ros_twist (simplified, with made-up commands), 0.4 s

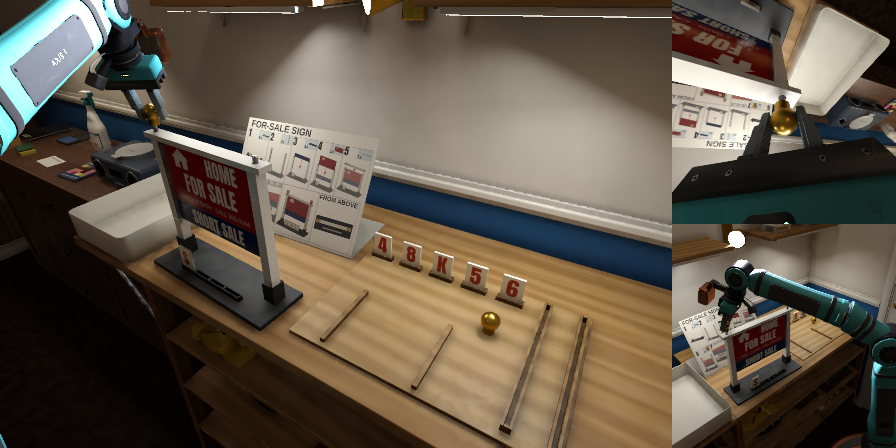R 595 415 367, 29 23 -93, -60 80 0, 34. Base. Camera 202 -448 600, 64 57 -52, 65 -76 -4

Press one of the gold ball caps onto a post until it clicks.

twist: {linear: {x: 0.003, y: 0.005, z: -0.044}, angular: {x: 0.00, y: 0.00, z: 0.00}}
gripper: {position: 0.025}
cmd_vel: {linear: {x: 0.000, y: 0.000}, angular: {z: 0.000}}
